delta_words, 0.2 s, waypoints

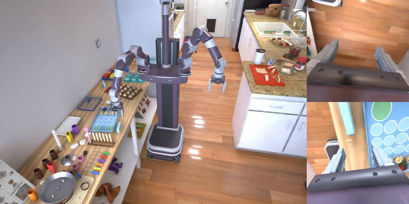R -341 1059 1323, -1 100 2, -100 -1 9, 67. L 445 861 1343, 0 100 0, 97 0 -23, 94. Base. Camera 1154, -3 58 82, 100 5 0

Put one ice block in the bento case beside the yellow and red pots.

R right 15 near 65 tipnear 1 ccw 1 L right 0 B500500500
